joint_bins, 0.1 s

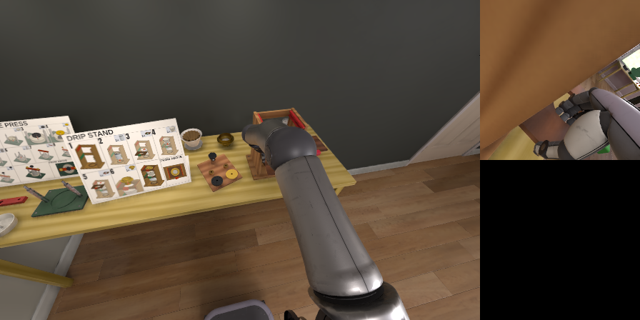R joints 114 -2 -1 60 -44 -60 120, 615 -252 161, 9 -2 -100, -4 -100 1, 42, tips 14 10 104, 17 66 105, 3 64 105, -11 68 103. Torso joints 804. Base. Head -11 46. Camera 131 -18 698, 68 -14 -72, -20 -98 0

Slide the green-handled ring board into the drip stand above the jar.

126 129 128 124 128 127 125 86 128 128 128 128 128 128 128 128 128 128 128 128 128 128 128 128 128 128
